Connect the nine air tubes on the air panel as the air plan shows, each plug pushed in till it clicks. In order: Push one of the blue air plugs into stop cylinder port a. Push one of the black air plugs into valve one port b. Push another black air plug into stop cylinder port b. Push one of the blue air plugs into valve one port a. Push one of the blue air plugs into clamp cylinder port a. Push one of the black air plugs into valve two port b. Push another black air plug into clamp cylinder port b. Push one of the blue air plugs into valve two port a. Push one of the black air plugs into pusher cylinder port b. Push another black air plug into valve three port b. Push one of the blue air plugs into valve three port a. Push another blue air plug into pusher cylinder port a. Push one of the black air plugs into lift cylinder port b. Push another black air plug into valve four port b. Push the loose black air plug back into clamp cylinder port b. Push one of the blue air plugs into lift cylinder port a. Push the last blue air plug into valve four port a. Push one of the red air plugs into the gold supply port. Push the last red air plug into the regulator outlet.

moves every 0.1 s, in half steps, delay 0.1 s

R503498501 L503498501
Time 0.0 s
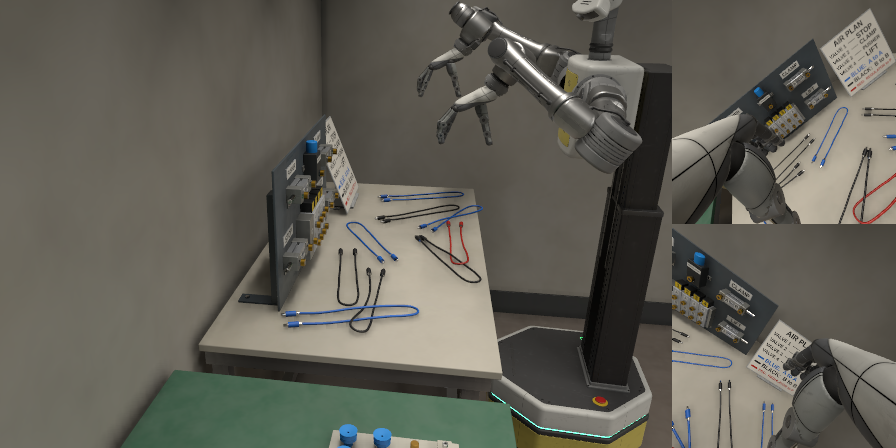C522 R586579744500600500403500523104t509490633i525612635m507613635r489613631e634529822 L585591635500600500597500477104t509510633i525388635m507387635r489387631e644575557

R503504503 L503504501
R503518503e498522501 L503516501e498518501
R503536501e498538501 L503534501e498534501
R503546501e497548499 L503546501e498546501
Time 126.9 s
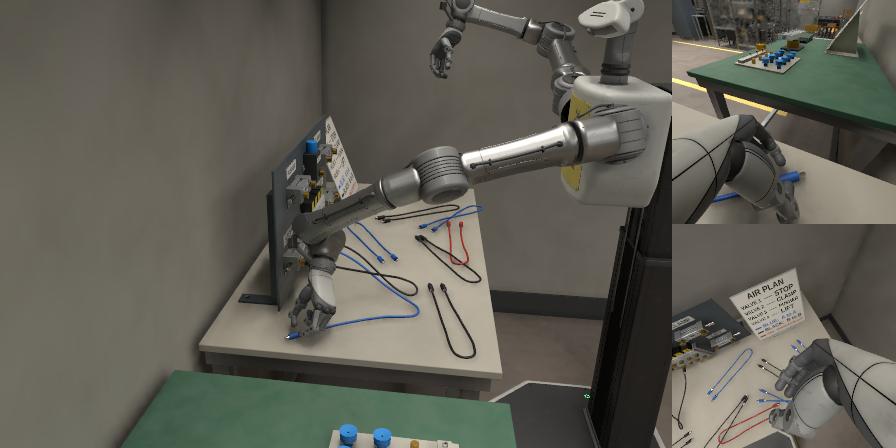C522 R590561755499566425449564557024t515530634i525571635m506570635r489571631e685539763 L475684545446582483452486586011t516469622i518429623m507453580r489456571e555593552

L501514497
L501512497500500500500
Li499499501
hold
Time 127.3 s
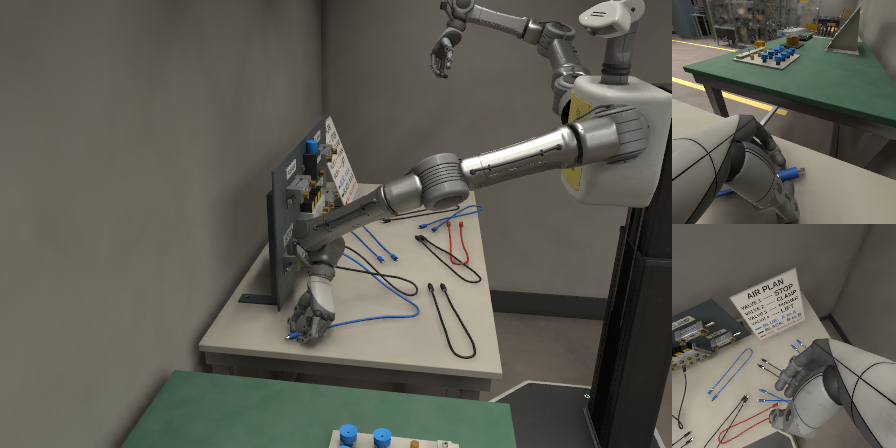C522 R590561755499566425449564557024t515530634i525571635m506570635r489571631e685539763 L474686545445582482452486586010t516469622i519431622m507453580r489456571e556596553

Li499498502
L502506499t500499500i499499502
Lt501495500i500502502
Li500502502
Lt501495500i500503501
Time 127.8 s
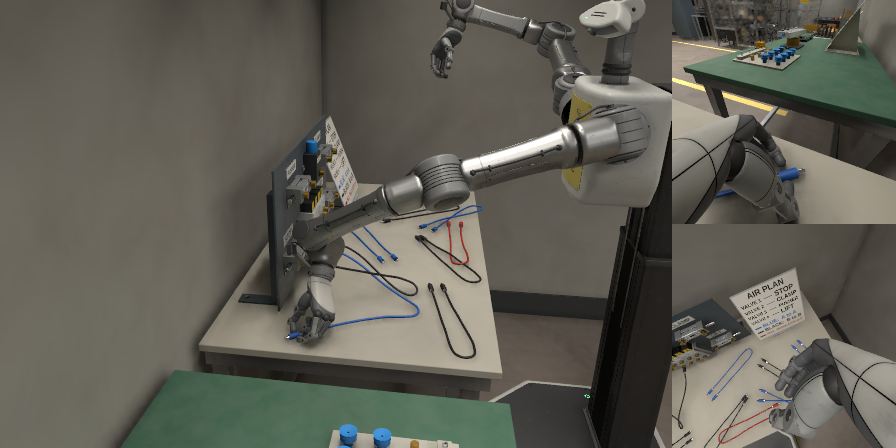C522 R590561755499566425449564557024t515530634i525571635m506570635r489571631e685539763 L474686545446582482452487587007t517466622i519433622m507453580r489456571e556596554

Lt501495500i500503501
Li500503501
Lt500501500i499500501
Lt500497499i499501500r500500499
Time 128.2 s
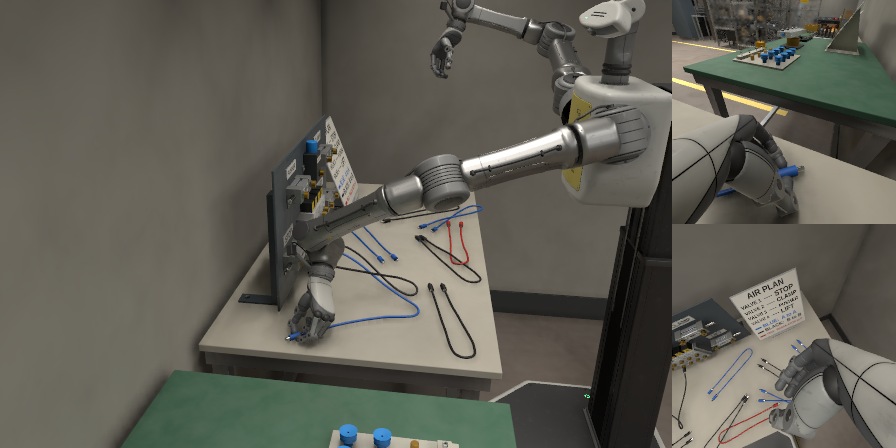C522 R590561755499566425449564557024t515530634i525571635m506570635r489571631e685539763 L474686545445582482452487587002t517463622i519436623m507453580r489456571e556596554

Lt500493497i500504498m500500497r500500497
Lt501489496i501507497
Lt501491497m500500496r500500497
Lt501491497m500500497r500500497
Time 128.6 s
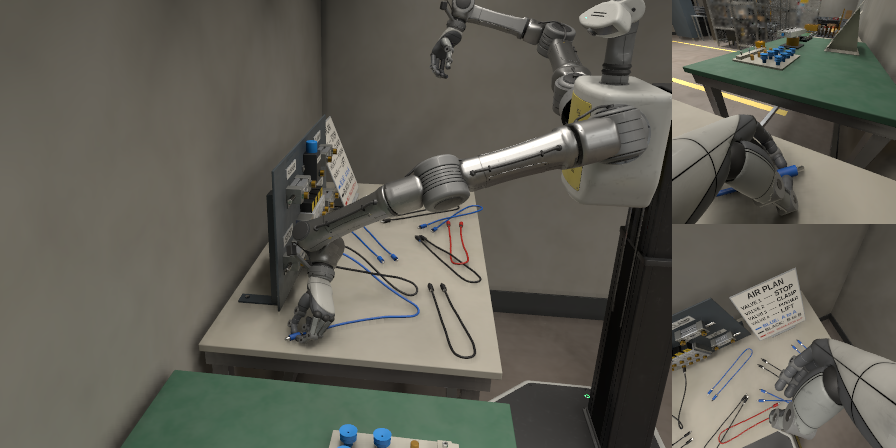C522 R590561755499566425449564557024t515530634i525571635m506570635r489571631e685539763 L474687545445582482452487587000t518461622i519437621m507453577r489456569e556596554

Lt501492497m500500497r500500497
Lt500492497m500500497r500500497
Lt500492497m500500497r500499497
Lt500489497i501509497m500500497r500499497
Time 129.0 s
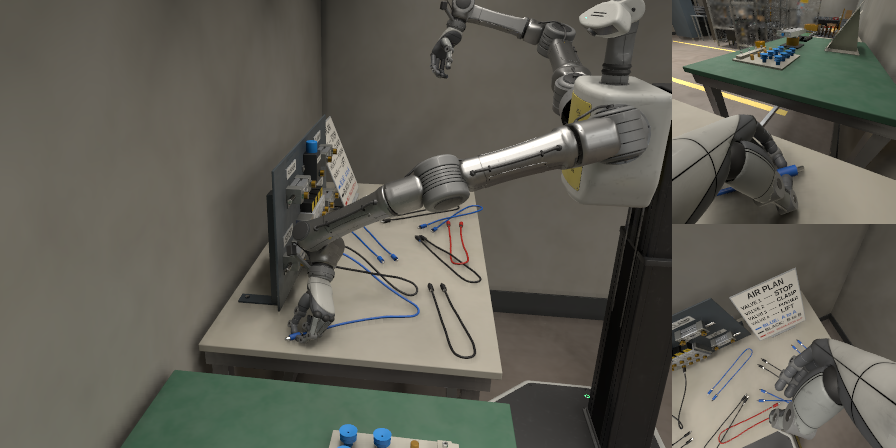C522 R590561755499566425449564557024t515530634i525571635m506570635r489571631e685539763 L474687545445582482452486587000t518461621i519437621m507453573r489456565e556596554

L503500501t502480492i503517492m500499497
L503498501t503473487i505523486r500499498
L503490501497500499500t503474487i505524486m500499498r500499498
L503480503495500498500t503474487m500499498
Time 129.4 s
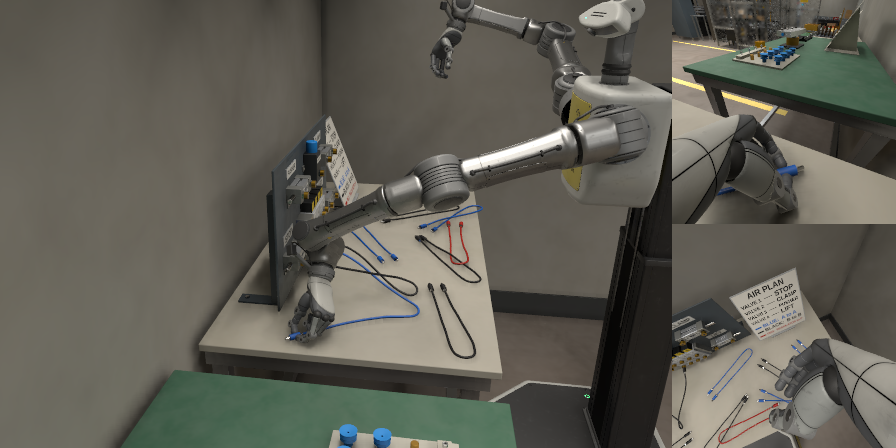C522 R590561755500566425449564557024t515530634i525571635m506570635r489571631e685539763 L474686545446582482452487587000t518459621i519437622m507452570r489455562e556595554

L507464508492504495500t502476489i505523487m500499498r500499498
L511452513489506494500t501481492i503518491m500499498
L516438524492510495500t500486495i502513494m500499498r500499498
L524430534494512496500t501484493i502515492m500500499
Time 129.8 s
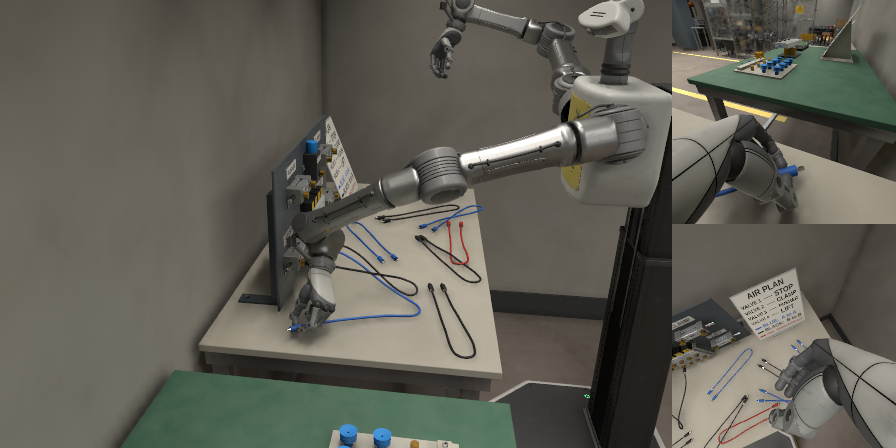C522 R590561755499566425449564557024t515530634i525571635m506570635r489571631e685539763 L476679548448583479454494589000t518460622i521437622m507451568r489453560e554587553

L532428545502516499500t501481491i501518490
L539430558509518501500t502478489i505520488r500500501
L544436569513518499500t502476488i505522486m500500501
L545444577513518499500t503473486i505525484
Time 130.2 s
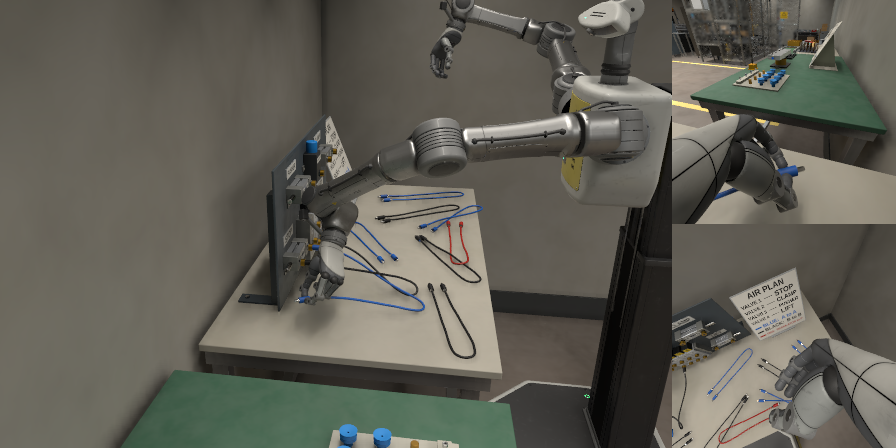C522 R590561755500566425449564557024t515530634i525571635m506570635r489571631e685539763 L482664559446583487466492594000t518460622i519437622m507451567r489453559e553569546

L546454581513520501500t502474486
L548460585513520501500t502474486
L546466587515520499500t502474486
L545472590515520499500t502474487e500468523
